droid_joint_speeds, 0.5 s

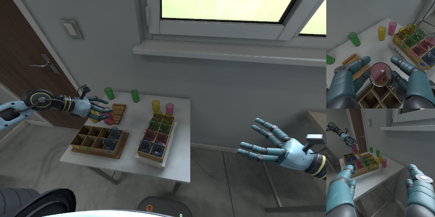R joints -24 18 40 135 -78 79 -143, 370 -247 265, 57 79 -22, 81 -58 -2, 112, tips 19 -66 131, 19 66 131, -19 66 131, -19 -66 131. L joints 97 104 -105 122 -72 43 -126, 442 334 211, 53 -48 -70, -67 -74 0, 42, tips 19 29 131, 19 -29 131, -19 -30 131, -19 30 131. Torso joints 749. Base. Camera 128 14 627, 65 11 -75, 16 -99 0

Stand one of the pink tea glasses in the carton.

[-0.01, -0.01, 0.00, -0.01, 0.00, 0.00, -0.01, 0.00, 0.000, 0.000, 0.000, 0.000, 0.000, 0.000, 0.000, 0.000, 0.000, 0.000, 0.000, 0.000, 0.04, 0.14, -0.32, -0.10, 0.15, -0.07, -0.48, 0.62, 0.000, 0.000, 0.000, 0.000, 0.000, 0.000, 0.000, 0.003, 0.000, 0.000, 0.000, 0.000, 0.004, 0.000, 0.000, 0.000]
